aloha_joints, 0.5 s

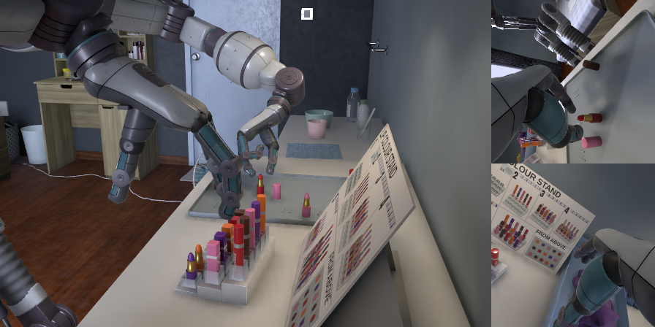R joints 106 76 -85 136 -127 72 -114, 581 -280 252, 0 0 -100, 100 0 0, 119, tips 21 -14 152, 30 130 154, 6 130 155. L joints 96 74 -96 95 133 -77 -158, 557 383 76, 27 -51 -82, 89 46 1, 14, tips 22 -34 153, 23 -82 155, 9 -54 93. Torso joints 475. Base. Camera 793 -796 462, -22 93 -30, 97 23 0
[1.667, 1.287, -1.674, 1.662, 2.327, -1.336, -2.761, 0.12, 0.022, -0.034, 0.153, 0.023, -0.082, 0.155, 0.009, -0.054, 0.093, 1.844, 1.318, -1.489, 2.369, -2.214, 1.259, -1.995, 1.00, 0.021, -0.014, 0.152, 0.030, 0.130, 0.154, 0.006, 0.130, 0.155, 0.475, 0.000, 0.000, 0.000]

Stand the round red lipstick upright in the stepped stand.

[1.652, 1.262, -1.714, 1.627, 2.334, -1.303, -2.807, 0.12, 0.022, -0.033, 0.153, 0.023, -0.082, 0.155, 0.009, -0.054, 0.093, 1.846, 1.319, -1.487, 2.371, -2.212, 1.261, -1.995, 1.00, 0.021, -0.014, 0.152, 0.030, 0.130, 0.154, 0.006, 0.130, 0.155, 0.474, 0.000, 0.000, 0.000]
